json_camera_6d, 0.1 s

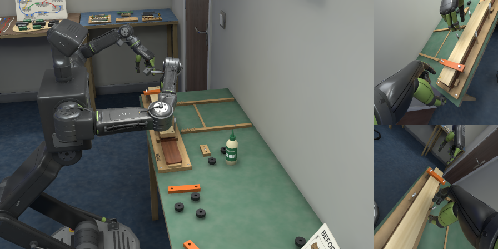R -97 -122 1848, 0 87 49, -20 -48 85, 36, tips 16 21 124, 23 73 125, 6 72 125, -10 40 66, -22 39 59. L -208 -267 2060, 1 87 49, -93 -18 33, 49, tips 15 -3 125, 15 -90 126, 6 -44 74, -10 -40 66, -21 -39 60. Base. Camera 916, 0 -87 -48
{"right": {"position": [-0.097, -0.122, 1.848], "rotation": [-0.980, 0.100, -0.173, -0.200, -0.481, 0.854], "gripper": 0.036, "thumb": [0.016, 0.021, 0.124], "index": [0.023, 0.073, 0.125], "middle": [0.006, 0.072, 0.125], "ring": [-0.010, 0.040, 0.066], "little": [-0.022, 0.039, 0.059]}, "left": {"position": [-0.208, -0.267, 2.060], "rotation": [-0.374, 0.457, -0.807, -0.927, -0.178, 0.329], "gripper": 0.049, "thumb": [0.015, -0.003, 0.125], "index": [0.015, -0.090, 0.126], "middle": [0.006, -0.044, 0.074], "ring": [-0.010, -0.040, 0.066], "little": [-0.021, -0.039, 0.060]}, "base": [0.000, 0.000, 0.000]}

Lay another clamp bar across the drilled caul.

{"right": {"position": [-0.098, -0.122, 1.849], "rotation": [-0.980, 0.101, -0.172, -0.200, -0.480, 0.854], "gripper": 0.036, "thumb": [0.015, 0.021, 0.124], "index": [0.023, 0.073, 0.125], "middle": [0.006, 0.073, 0.125], "ring": [-0.010, 0.040, 0.066], "little": [-0.022, 0.039, 0.059]}, "left": {"position": [-0.209, -0.268, 2.060], "rotation": [-0.374, 0.456, -0.808, -0.928, -0.176, 0.330], "gripper": 0.049, "thumb": [0.015, -0.003, 0.125], "index": [0.015, -0.090, 0.126], "middle": [0.006, -0.043, 0.073], "ring": [-0.010, -0.040, 0.066], "little": [-0.021, -0.039, 0.060]}, "base": [0.002, -0.015, 0.001]}
